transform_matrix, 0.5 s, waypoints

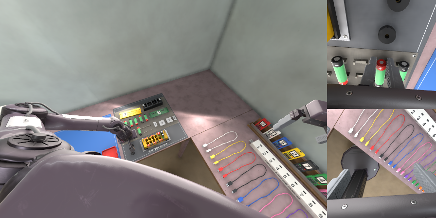R 418 -324 1256, 0 0 -100, 0 -100 0, 110. L 332 346 826, 18 18 -97, -69 72 0, 17. Base. Head 20 54. Camera 123 25 1608, 54 20 -81, 34 -94 0
right matrix: 1.000 0.000 -0.002 0.418 0.000 -1.000 0.000 -0.324 -0.002 0.000 -1.000 1.256; gripper: 0.110
left matrix: -0.696 -0.694 0.185 0.332 -0.670 0.720 0.183 0.346 -0.260 0.004 -0.966 0.826; gripper: 0.017
base: 0.000 0.000 0.000
head: 0.351 0.950

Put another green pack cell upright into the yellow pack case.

right matrix: 1.000 0.000 -0.002 0.418 0.000 -1.000 0.001 -0.324 -0.002 -0.001 -1.000 1.256
left matrix: -0.690 -0.700 0.186 0.333 -0.677 0.715 0.176 0.344 -0.256 -0.004 -0.967 0.884; gripper: 0.010
head: 0.343 0.947
